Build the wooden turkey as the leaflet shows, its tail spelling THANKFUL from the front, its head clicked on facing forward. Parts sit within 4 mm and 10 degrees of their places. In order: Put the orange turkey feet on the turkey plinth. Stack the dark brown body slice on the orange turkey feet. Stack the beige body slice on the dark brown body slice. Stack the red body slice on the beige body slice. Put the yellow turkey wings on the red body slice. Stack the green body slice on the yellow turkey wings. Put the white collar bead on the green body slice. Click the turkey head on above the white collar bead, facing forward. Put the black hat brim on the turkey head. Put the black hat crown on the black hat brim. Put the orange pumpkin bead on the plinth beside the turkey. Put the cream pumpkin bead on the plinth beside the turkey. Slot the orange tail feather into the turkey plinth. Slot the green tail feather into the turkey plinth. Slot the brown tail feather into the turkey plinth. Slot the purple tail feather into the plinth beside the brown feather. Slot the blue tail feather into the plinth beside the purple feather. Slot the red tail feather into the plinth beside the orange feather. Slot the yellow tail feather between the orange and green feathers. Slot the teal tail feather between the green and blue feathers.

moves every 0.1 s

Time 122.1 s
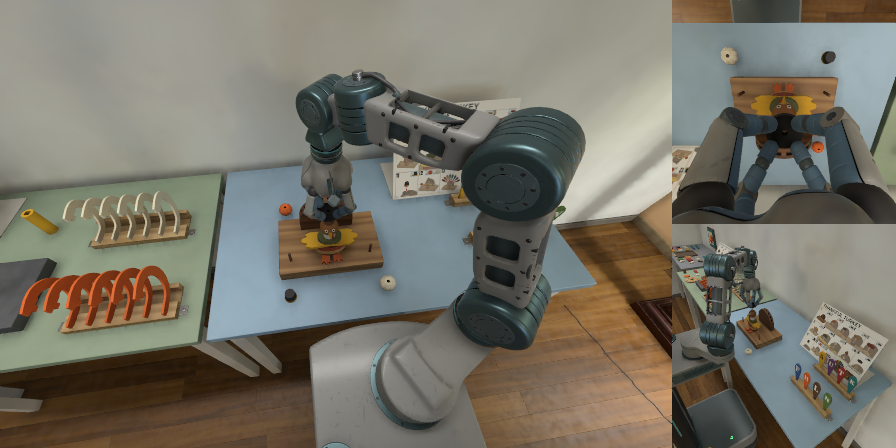C554 R496626354500600500421500562032t500475656i526500656m500526656r475500656e551552307 E493554

R501506500
R501508500
R500510500
R500510500
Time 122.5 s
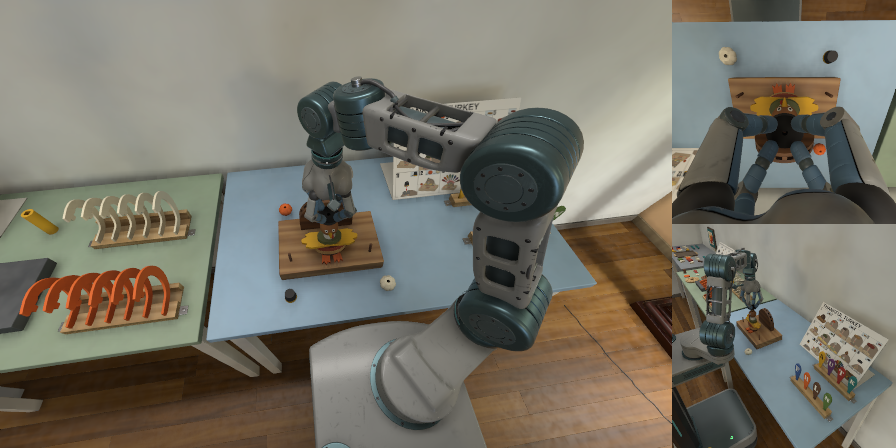C554 R497630354500600500421500562032t500475656i526500656m500526656r475500656e551552307 E493554

R500509500
R500509500
R500508500
R500506500i467500480
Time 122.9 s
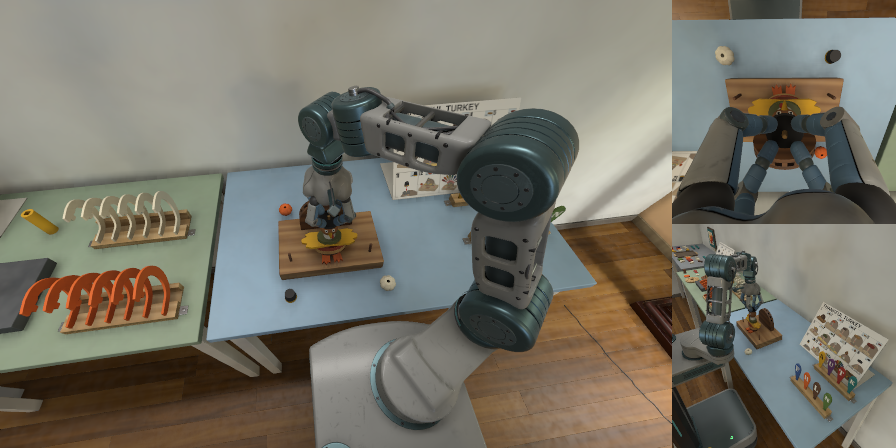C554 R497634354500600500421500562032t500475656i526500656m500526656r475500656e550553308 E493554

Rt500513493i477500487m500479488r523500487
Rt500495500i499500498m500500498r500500498
Rt500483501i515500501m500515501r483500501
Rt500480502i518500502m500519502r480500502
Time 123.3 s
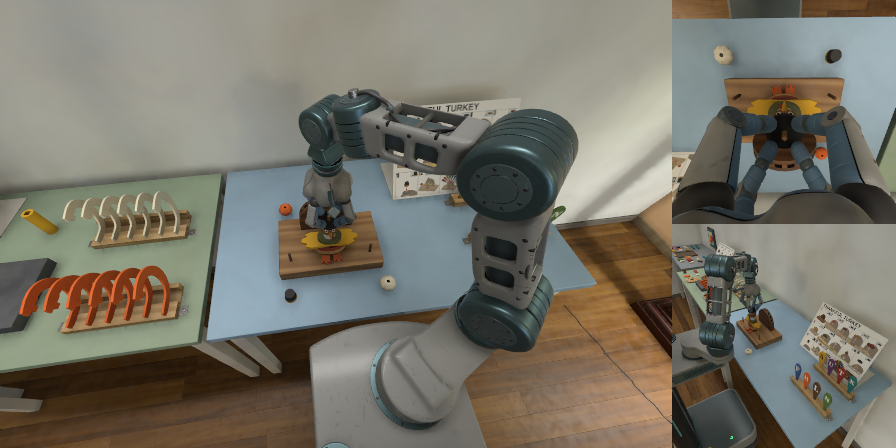C554 R497634354500600500421500562034t500474655i527500655m500526655r475500655e550553308 E493554

Rt500485502i518500502r481500502
Rt500495501i508500501m500508501r491500501
Rr498500500
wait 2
R500496500
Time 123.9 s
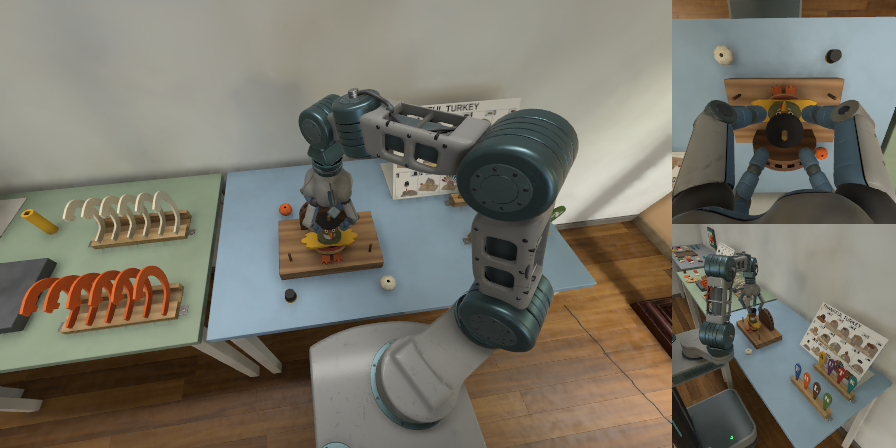C554 R497634354500600500421500562069t500456658i544500657m500544657r456500657e550553308 E493554

R499491499
R494485494501500500500
R487481486503500500500t500506500i494500500m500495500r506500500
R478486475505500500500t500503500i497500500m500497500r503500500
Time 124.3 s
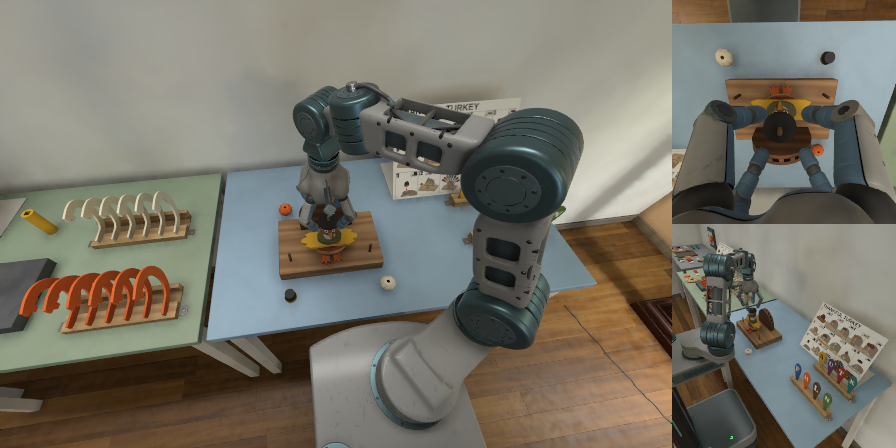C554 R494629351500600502421499562067t500457658i543500657m500543657r457500657e550552306 E493554

R471497466506499499500t500511497i483500496m500483496r517500496
R469514464506499499500t500505500i495500500m500496500r505500500
R471529466506500499500i496500501m500497501r504500501
R476540470506500499500t500502502i500500502m500499502r500500502e477502500
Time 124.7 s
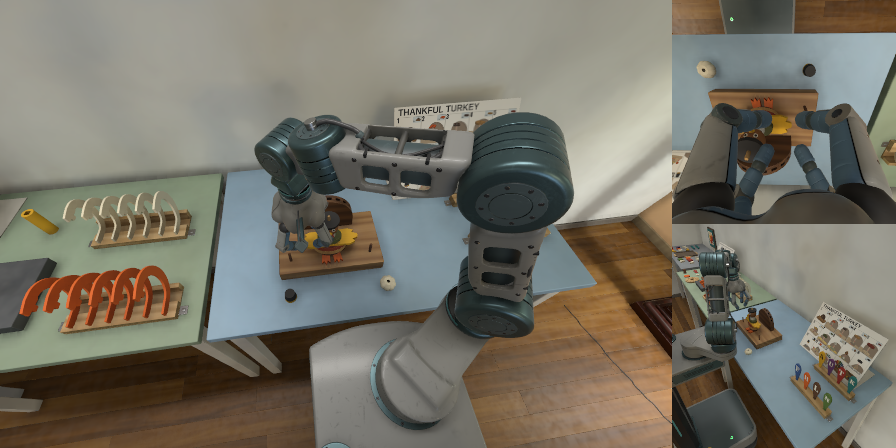C554 R482633337501599511421494561051t500465657i534500657m500535656r466500657e545551302 E493554

R480546473505499498500t500506498i491500497m500491497r509500497e473501504
R481549477505499498500t500517493i475500489m500475489r525500489e467504505
R483549477505499498500t500500501i500500501m500500501r500500501e462508502
R484548478504500497500t500495502i507500503
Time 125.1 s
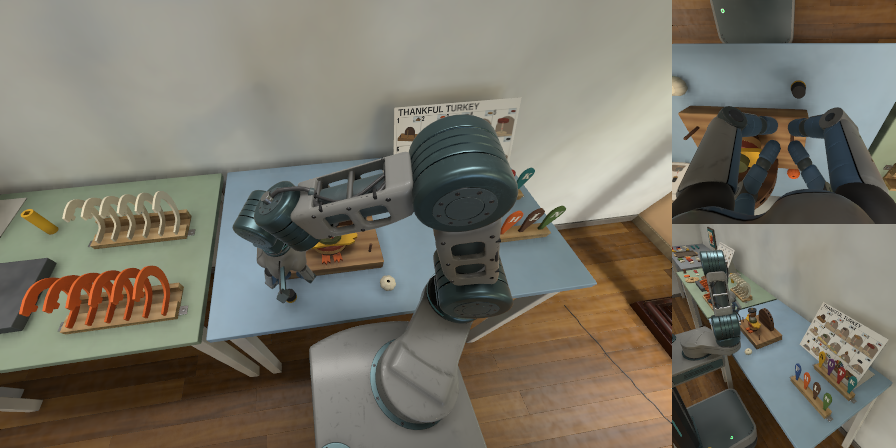C554 R473654326505598519420492560025t500476654i519500652m500520652r481500652e531553304 E493554

R485544480503500497500t500491504
R488534485503499498500t500497501r493500502e466511496
R492521490502499499500
R496510495m500501500
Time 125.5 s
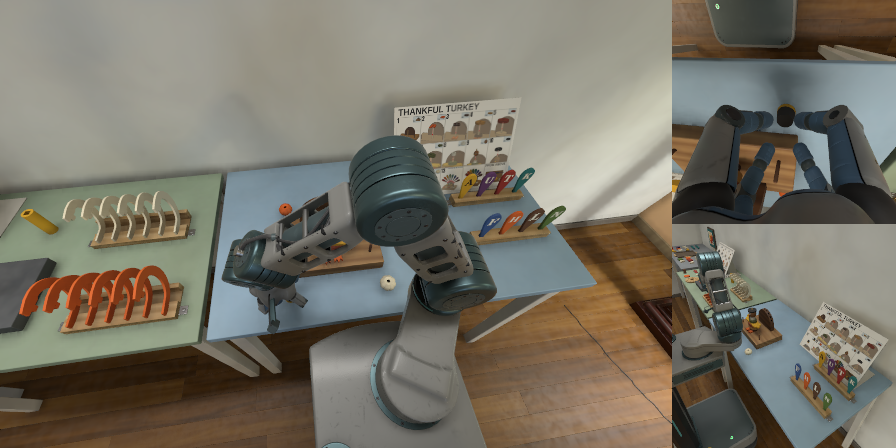C554 R468669320509597523420493559045t500468658i532500657m500532658r468500658e516558302 E493554

hold
hold
hold
hold
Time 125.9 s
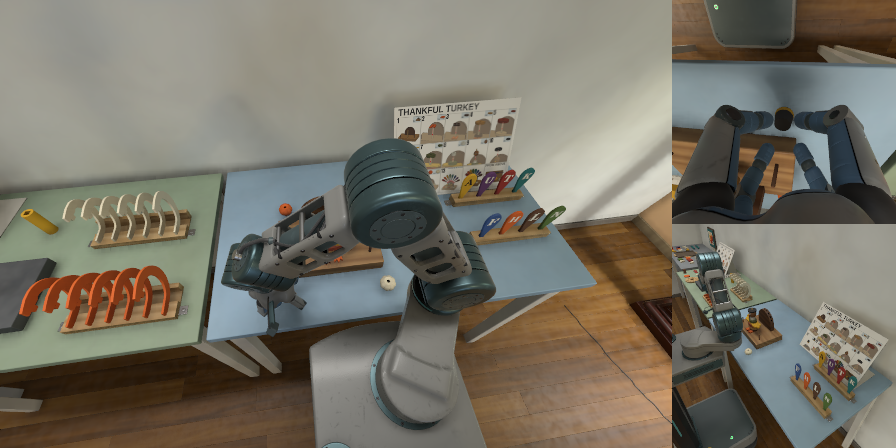C554 R468669320508597523420493559046t500468658i532500657m500532658r467500658e515558302 E493554

R501506501
R502513502500500499500
R502519504
R502522504
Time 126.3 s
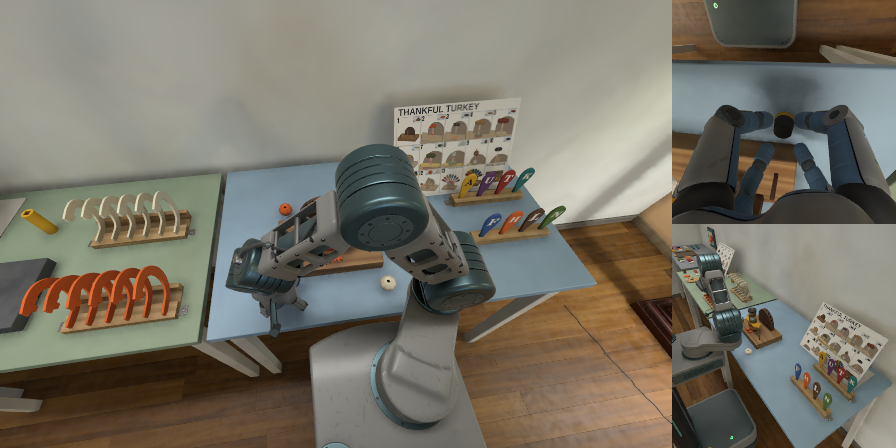C554 R468675321509597523420494559046t500468658i532500657m500532658r467500658e513560303 E493554

R502517503
R502510502
R501504501
hold
Rt500505500i496500501m500495500r505500500
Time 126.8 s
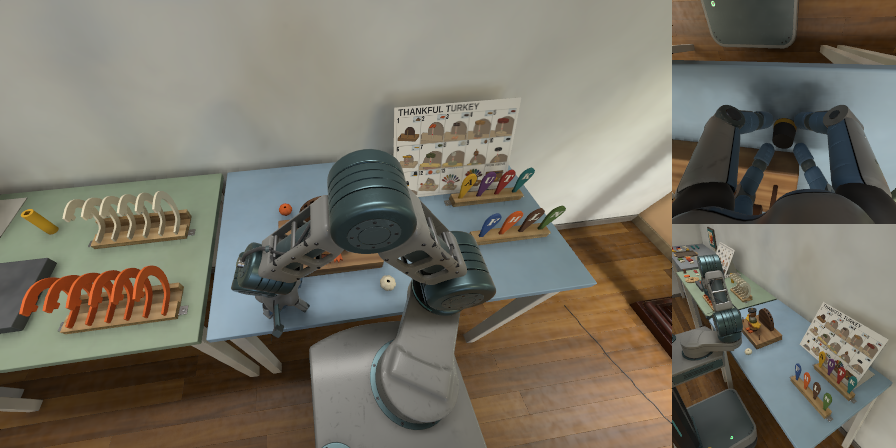C554 R469679321509597523420494559046t500468658i532500657m500532658r467500658e510563303 E493554

hold
Rt500505500m500495500r505500500
Rt500505500i495500500m500495500r505500500
Rt500505500i495500500m500495500r505500500
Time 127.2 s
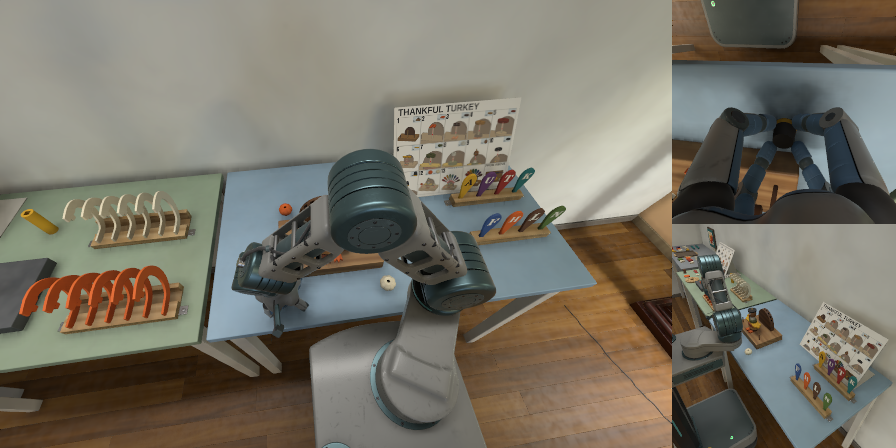C554 R469679321509597523420494559034t500474658i527500658m500527658r473500658e510563303 E493554

Rt500505500i494500500m500495500r505500500
Rt500505500i495500500m500495500r505500500
Rt500502499i497500499m500497499r503500499
Rt500505497i491500496m500491496r509500496
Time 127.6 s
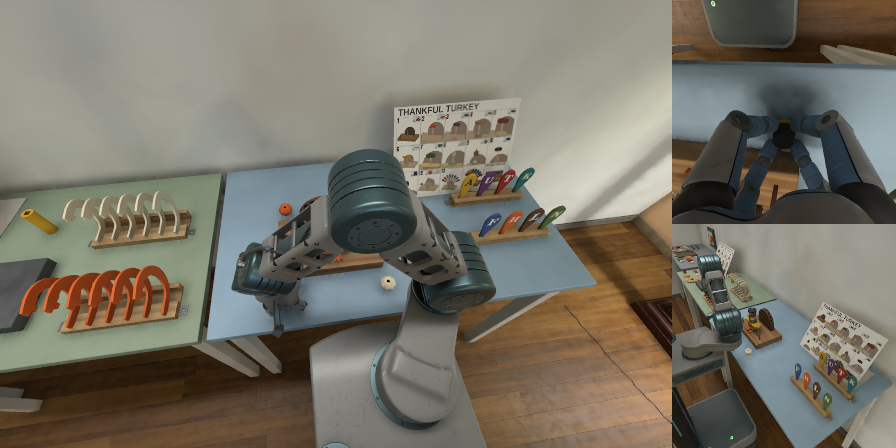C554 R469679321509597523420493559028t500477658i524500658m500524658r476500658e510563303 E493554

Rt500509495i486500493m500486493r514500493
Rt500510495i484500492m500484492r516500492
hold
hold
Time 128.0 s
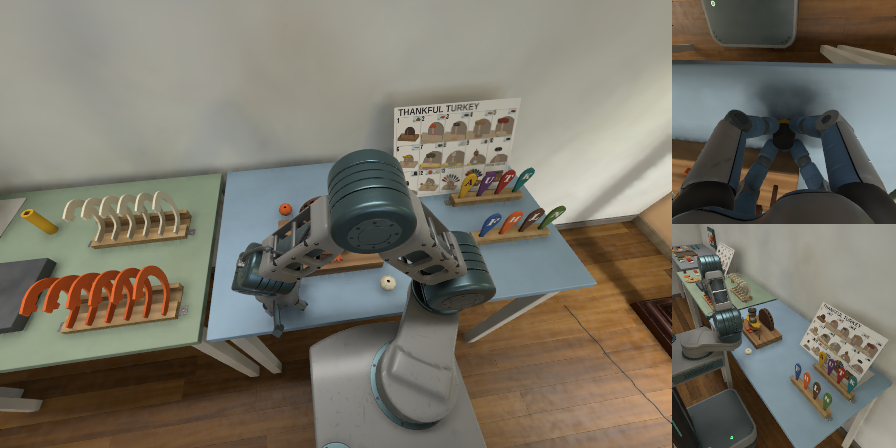C554 R469679321509597523420493559026t500478657i523500657m500523657r477500657e510563303 E493554

R501496500
R502489501
R505478505
R508467509
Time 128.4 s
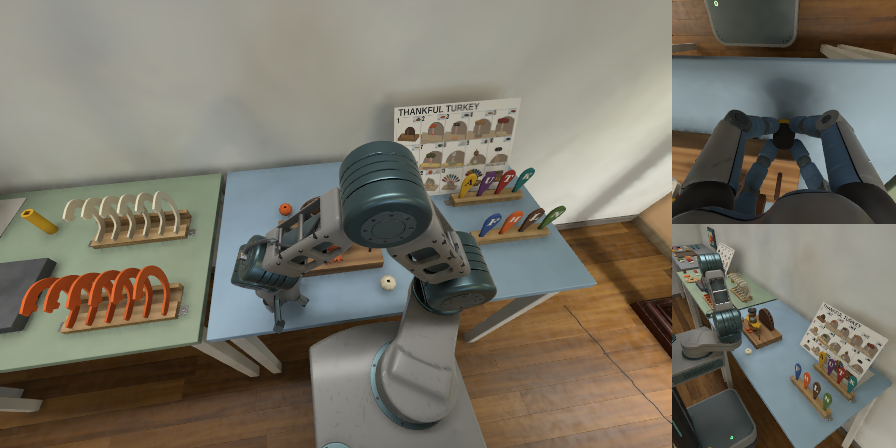C554 R470673323509597523420493559026t500478657i523500657m500523657r477500657e514560303 E493554

R512458513
R516453516
R517451518
R517451520
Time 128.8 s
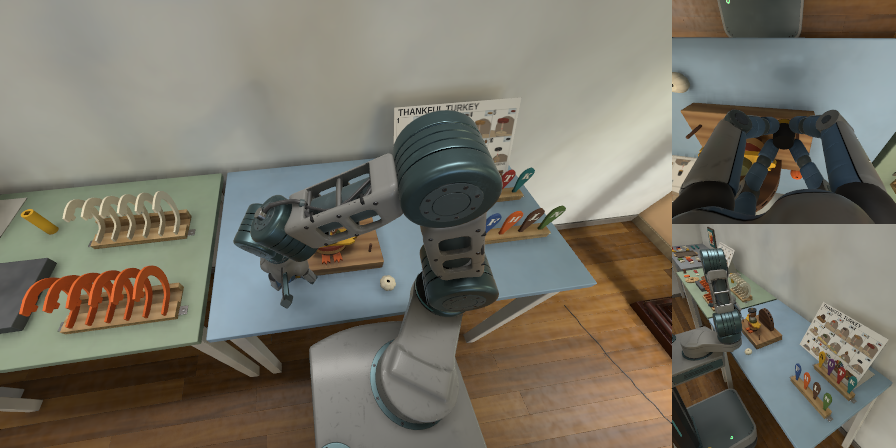C554 R477652330508597523420493559026t500478657i523500657m500523657r477500657e529552305 E493554

R517451521500501499500
R518452522
R520456525
R523462529
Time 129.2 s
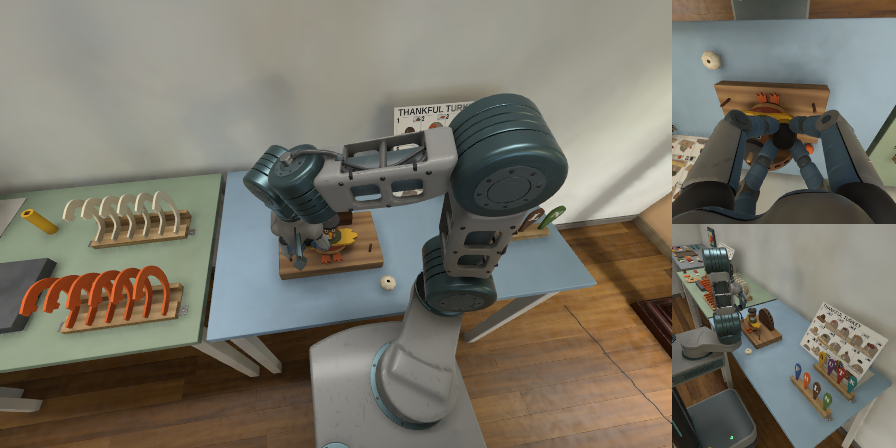C554 R485633340509597522420493559026t500478657i523500657m500523657r477500657e542548306 E493554

R526470533
R527479534
R521488527
R514495518
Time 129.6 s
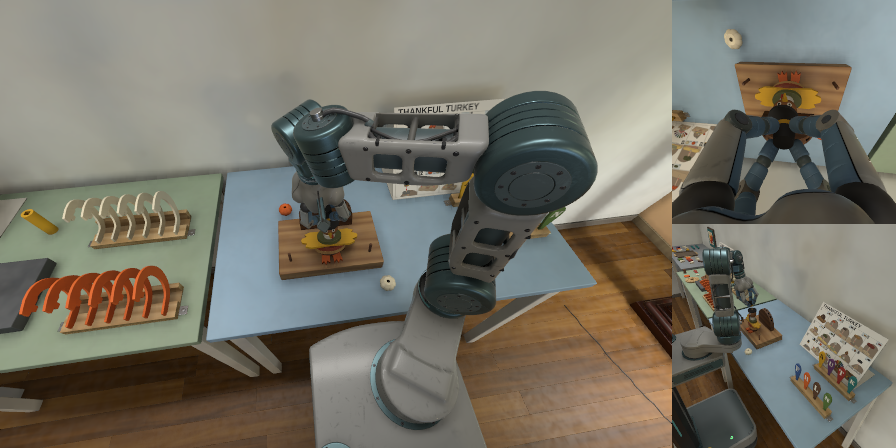C554 R495625352509597522420494560026t500478657i523500657m500523657r477500657e549547306 E493554

R506498509
hold
hold
R500501500
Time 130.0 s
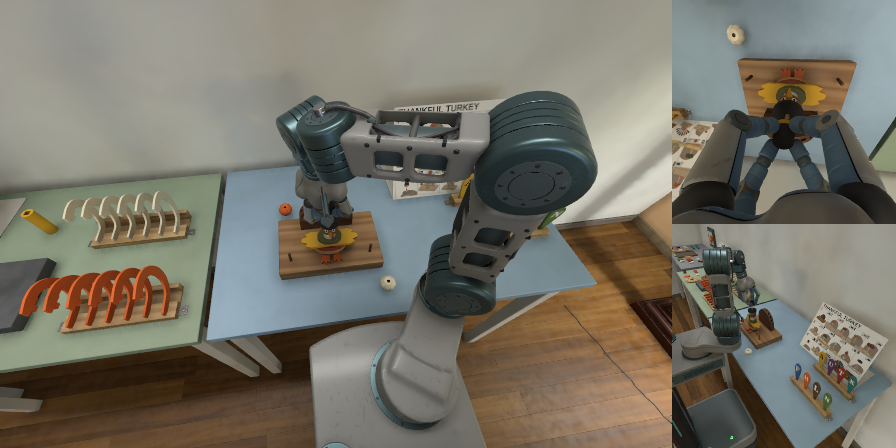C554 R496625353509597523420494560026t500478657i523500657m500523657r477500657e550547306 E493554

hold
hold
hold
R500502499
R500504499
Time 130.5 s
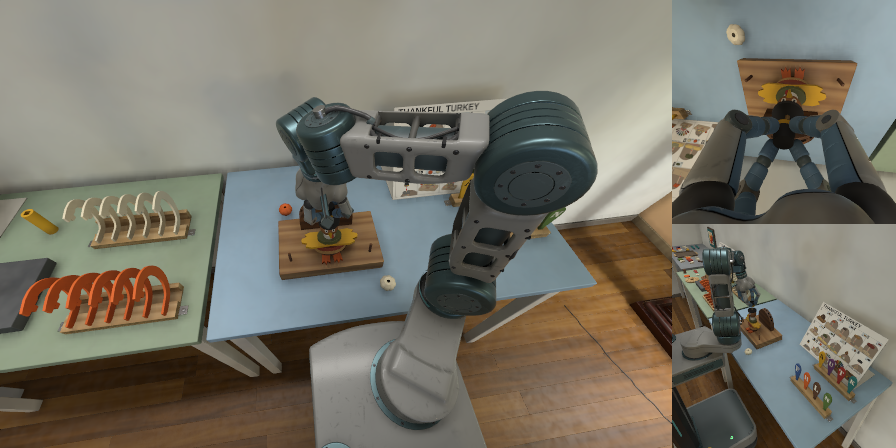C554 R496626353510597523420494560026t500478657i523500657m500523657r477500657e550547306 E493554

R500507499
R500509499
R500510499500500501500
R501510500
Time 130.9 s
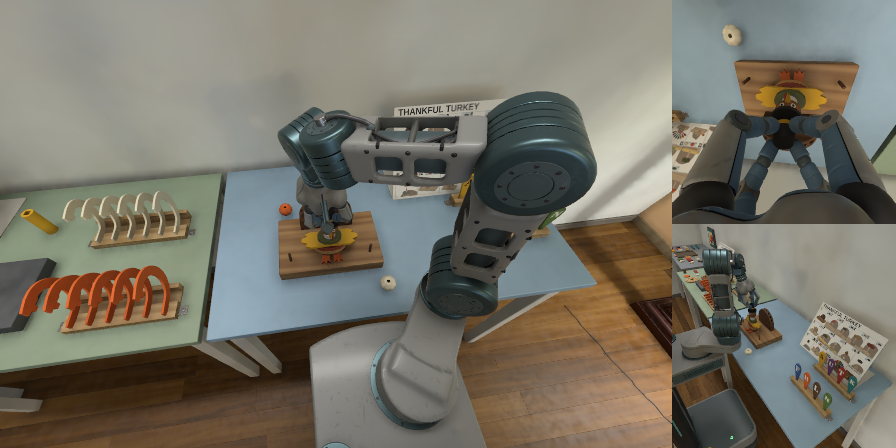C554 R496629353509597523420493560026t500478657i523500657m500523657r477500657e550547306 E493554

R501509500t500508497i484500492
R500507500t500506498i488500494m500488495r511500495
Rt500502499i496500498m500496498r504500498
Rt500499500i501500500m500501500r499500500
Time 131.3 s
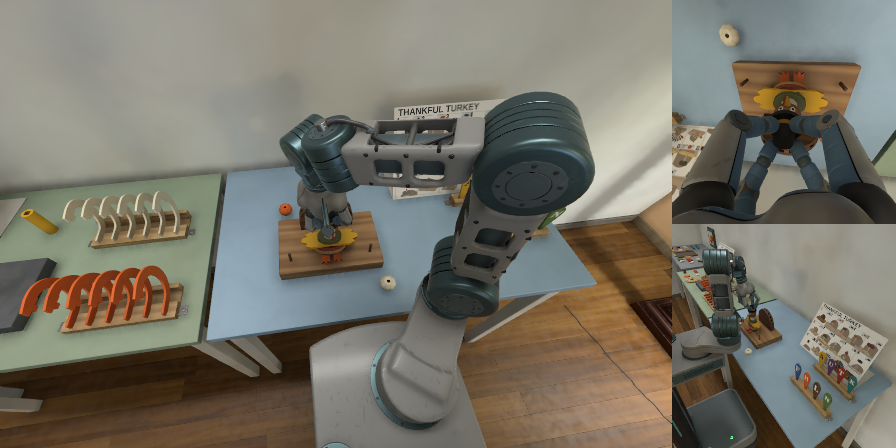C554 R496632353509597523420493560027t500477657i524500658m500523657r477500657e549547306 E493554

Rt500497500i503500500m500503500r497500500
Rt500495500i505500500m500505500r495500500
Rt500491500i509500500m500509500r492500500
Rt500493500i507500500m500507500
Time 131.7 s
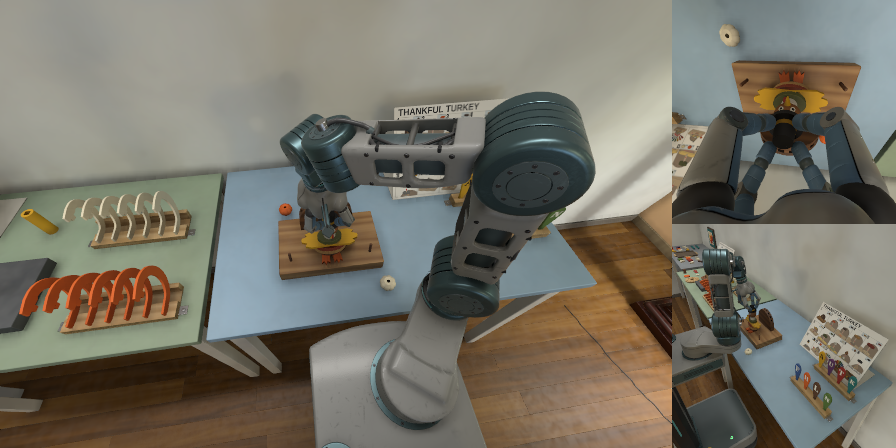C554 R496632353509597523420493560041t500470657i530500658m500530658r470500658e549547306 E493554

Rt500496500i504500500m500504500r496500500
hold
hold
R500497500
R500492501
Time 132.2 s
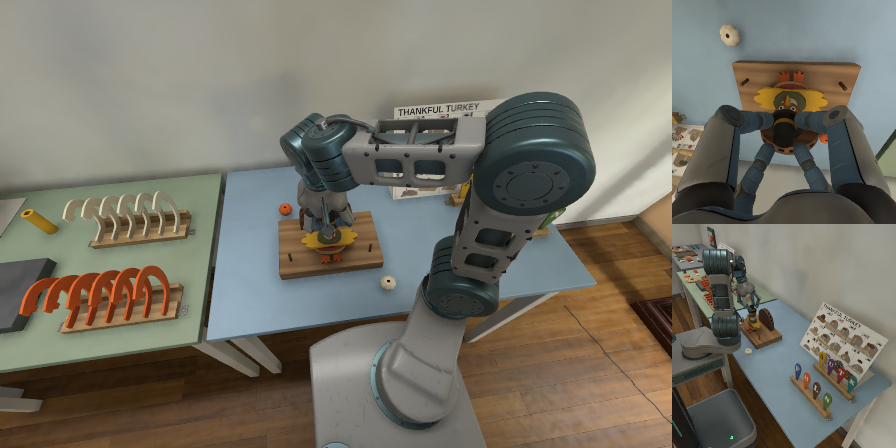C554 R497631353509597523420493560045t500468657i532500658m500532658r468500658e550547306 E493554

R497485503
R493479508500499500500
R485480518499498500500
R478486528498496501500t500494500i506500500m500506500r494500500
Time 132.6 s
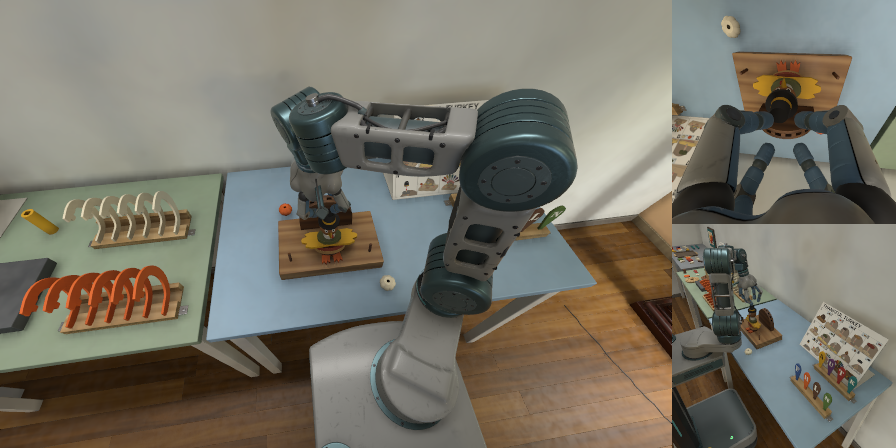C554 R492623358508597522419493558046t500468657i533500658m500532658r468500658e546547307 E493554

R472499535497495501500
R469510537497495501500t500495500
R468519536497494501500
R468526534497494501500r499500500e467518528
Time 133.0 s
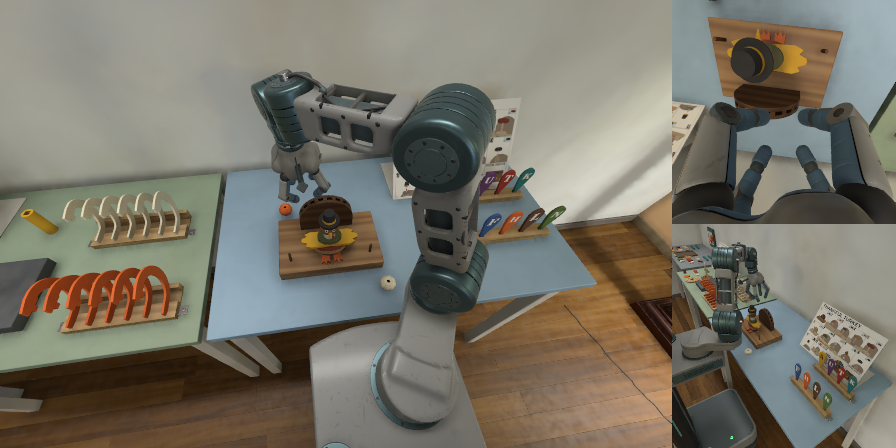C554 R479628373505598517414496552057t500462657i538500658m500538658r462500658e532551317 E493554

R470531532496494502500m500501500
R472534531496494502500
R474537530496494502500
R476539528496494502500
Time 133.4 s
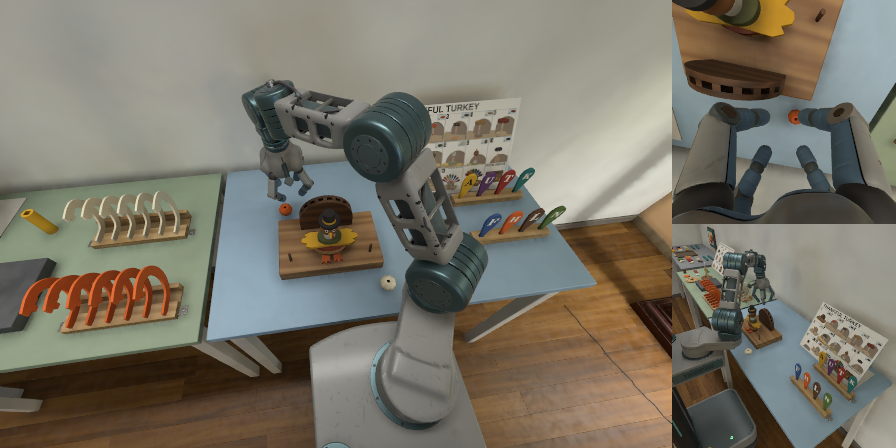C554 R468643386503599510410498544058t500462657i538500658m500539658r462500658e519560331 E493554

R480542526496494502500
R482545523496494502500
R485546519496495502500
R488543516496495501500
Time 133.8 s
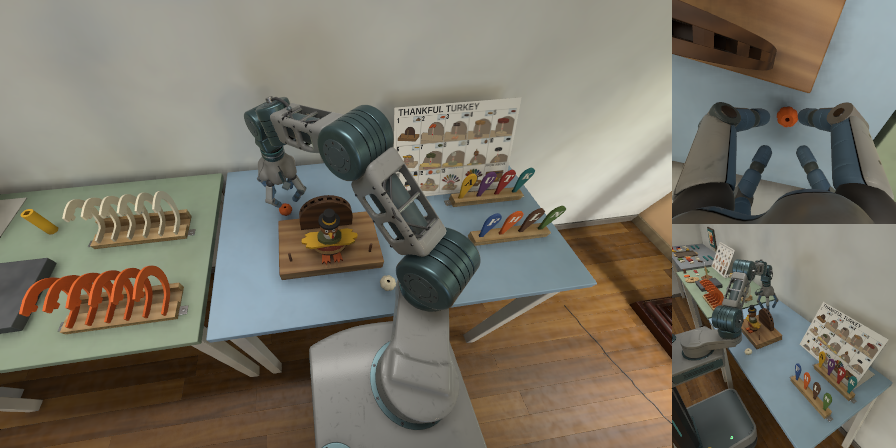C554 R461661396501600503407500537058t500462657i538500658m500539658r462500658e509572343 E493554

R493533511497496501500e490526518
R495521507498498501500e496519511
R499510503499499501500e498508506
hold
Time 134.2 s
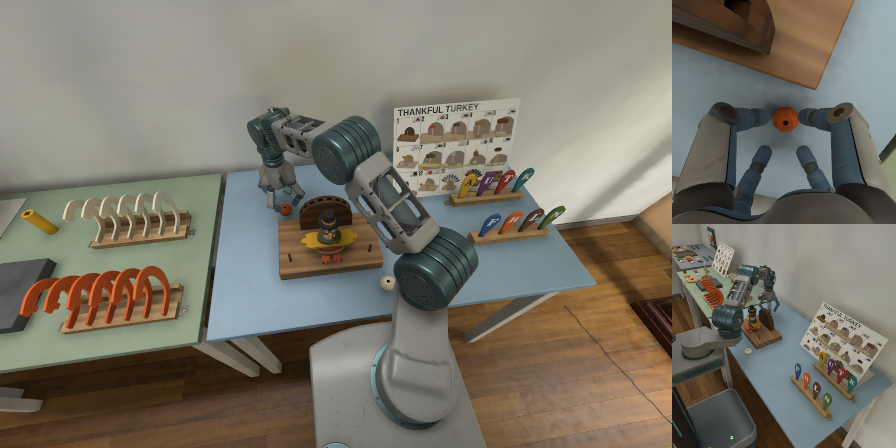C554 R459669398501600500406501534058t500462657i538500658m500539658r462500658e505580349 E493554

hold
hold
hold
hold
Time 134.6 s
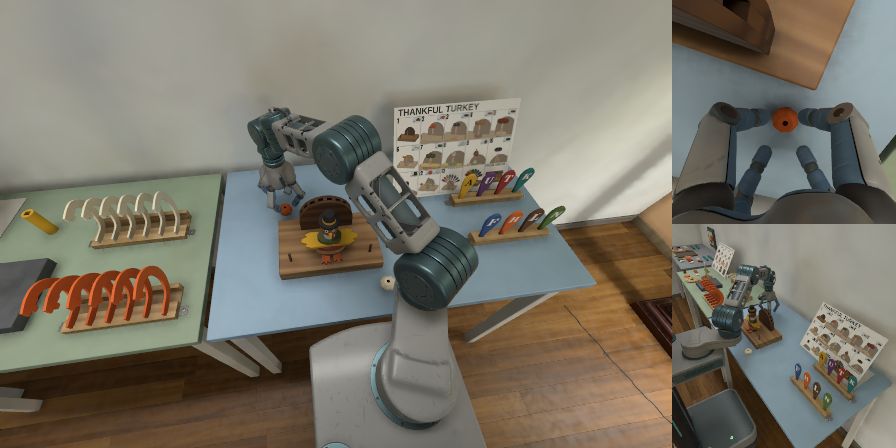C554 R459669398500600500406500534058t500462657i538500658m500539658r462500658e506580349 E493554

R500500500500503500500
R500501500500507500500
R500502500500512501500
R500503499500516501500
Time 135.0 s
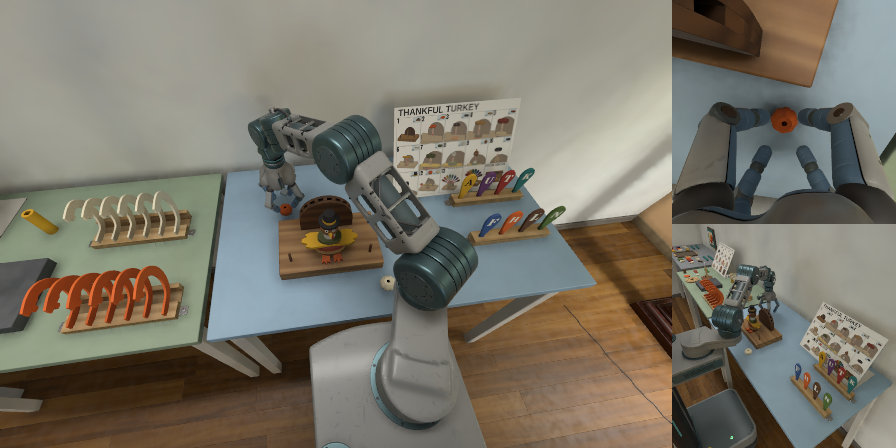C554 R459670398500600500411500546058t500462657i538500658m500539658r462500658e506580349 E493554

R500503499500517500500
R500505499500516500500
R500509499500513500500
R500514499500509500500
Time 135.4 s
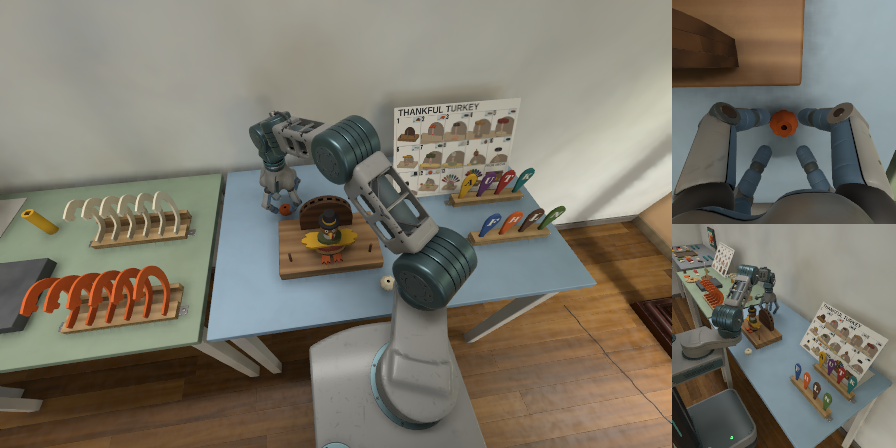C554 R459673398500600500423500564058t500462657i538500658m500539658r462500658e505580349 E493554

R500518499
R500519500500501501500
R500514500
R500508500500500500500
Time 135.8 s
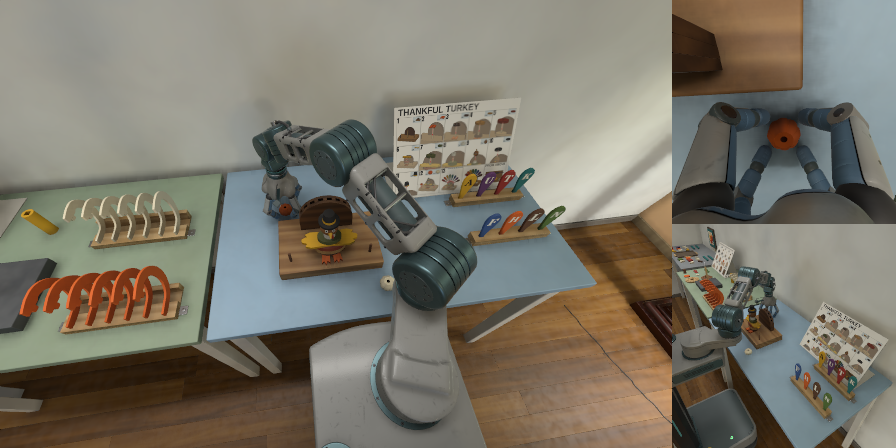C554 R459680398499600500425499566058t500462657i538500658m500539658r462500658e504583350 E493554

hold
hold
hold
Rt500505500i494500500m500495500r505500500
hold
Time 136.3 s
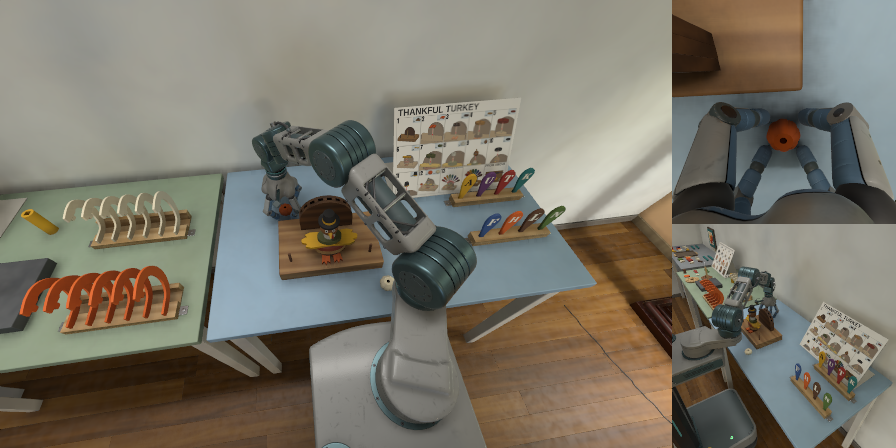C554 R458680398500600500424500566056t500463657i537500658m500538658r463500658e504584350 E493554

Rm500495500r505500500
Rt500505500i494500500m500495500r505500500
Ri494500500m500495500r505500500
Rt500505500i494500500m500495500r505500500
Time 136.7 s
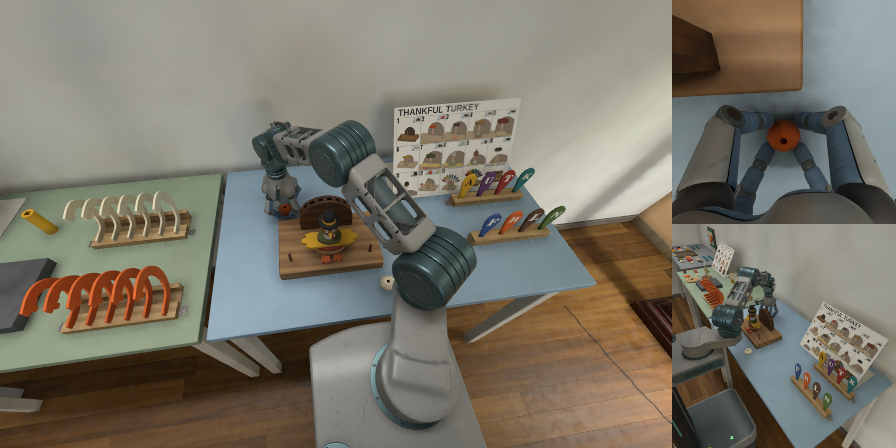C554 R459680398500600500424500566043t500469657i530500658m500531658r469500658e504584350 E493554

Rt500505500i494500500m500495500r505500500
Rt500499500i499500500m500499500r502500500
Rt500503498i493500497m500494497r506500497
Rt500507497i487500495m500488495r512500495
Rt500511496i483500492m500484493r516500493
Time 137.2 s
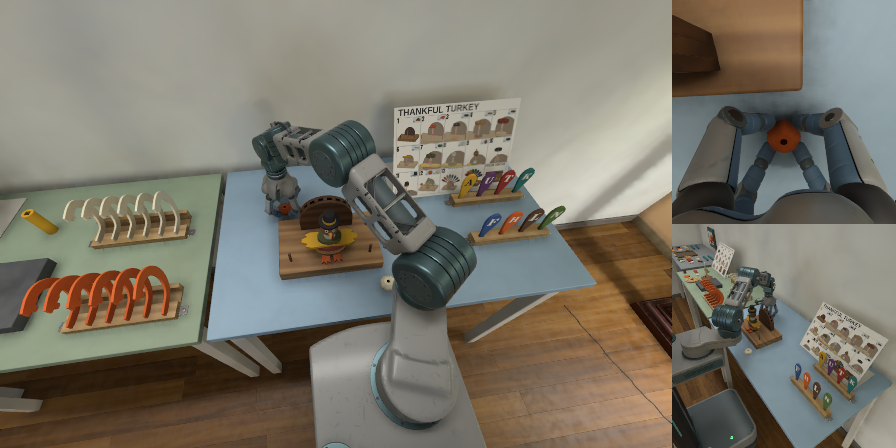C554 R459680398500600500424500565039t500471657i527500658m500529657r472500657e504584350 E493554

hold
hold
Rt500509497
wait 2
R500496500
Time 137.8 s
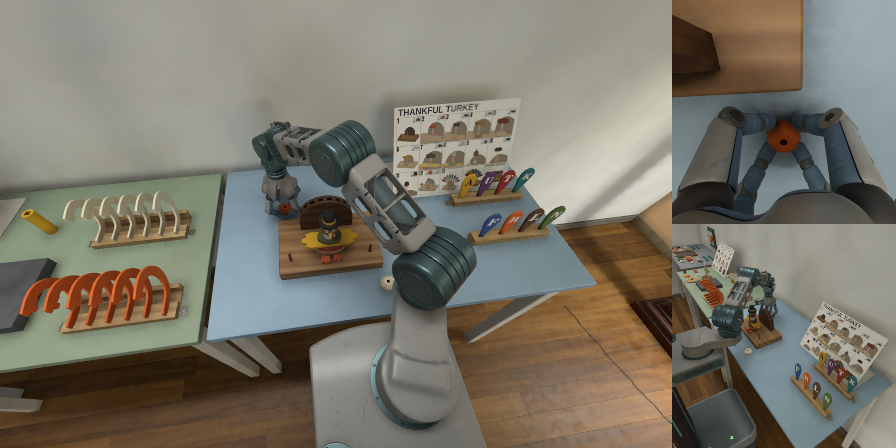C554 R459680398500600500424500565038t500472657i527500657m500529657r472500657e504584350 E493554

R499491499
R495483494500498500500
R491475488500496500500
R490470478500494500500
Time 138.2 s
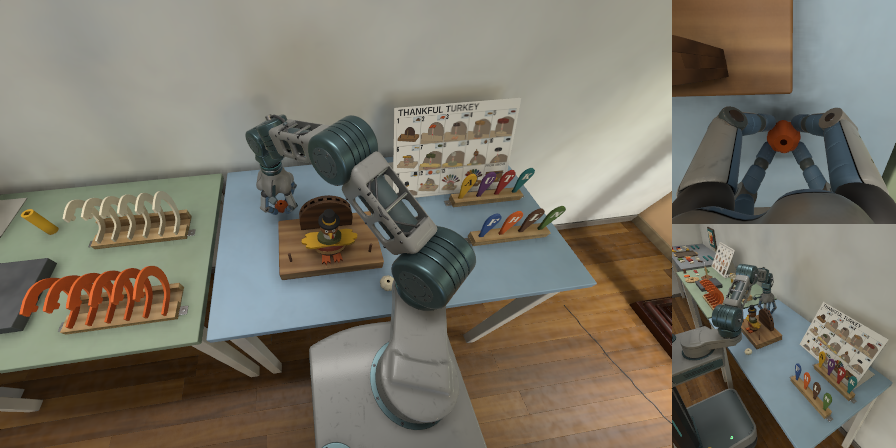C554 R456672394499600500422499562038t500472657i527500657m500529657r472500657e504580348 E493554

R493470469500493500500
R500474461500492500500e513480476
R506479456499491500500e517479475
R511483453499491500500e520477473
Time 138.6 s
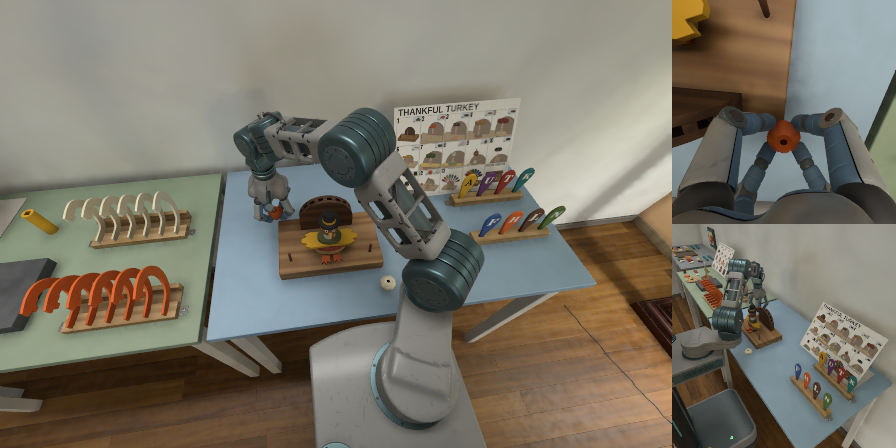C554 R456661377499600501415499552038t500472657i527500657m500529657r472500657e509570338 E493554

R513486452499492500500
R515488451499492499500
R517490452499491499500
R518493455499491500500
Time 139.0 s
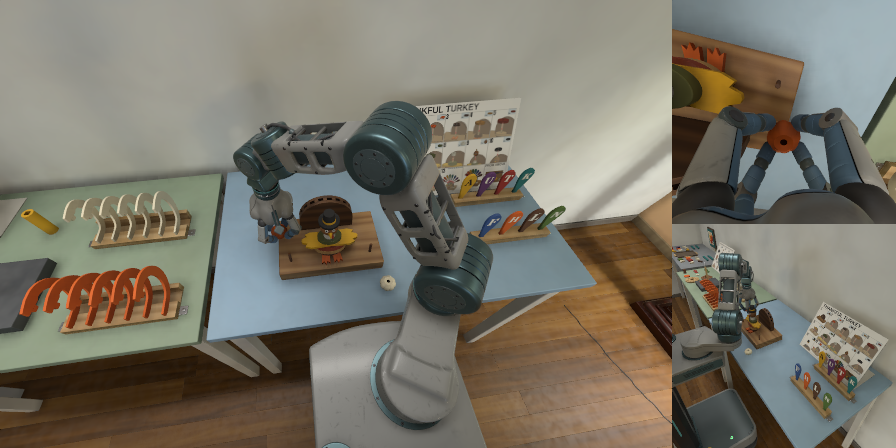C554 R462656356499600501409499541038t500472657i527500657m500529657r472500657e518561325 E493554

R519496461499493500500
R516499471499495499500
R511501482499496499500
R506501492
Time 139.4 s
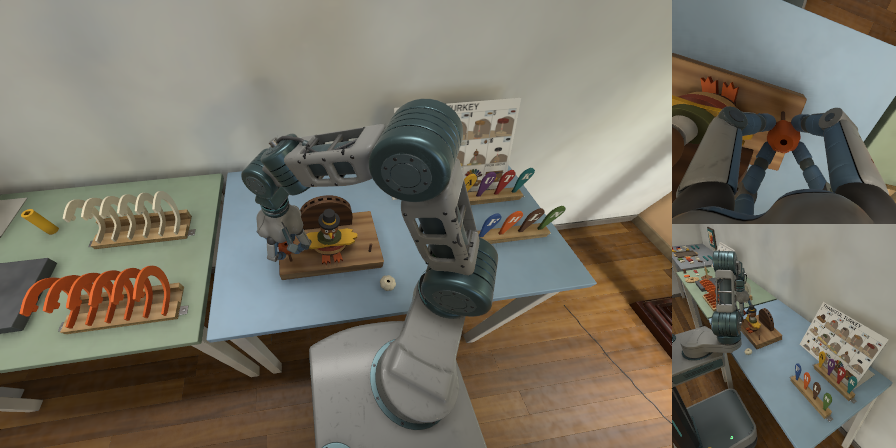C554 R468656345499600500406499534038t500472657i527500657m500529657r472500657e525556318 E493554

hold
hold
hold
hold
hold
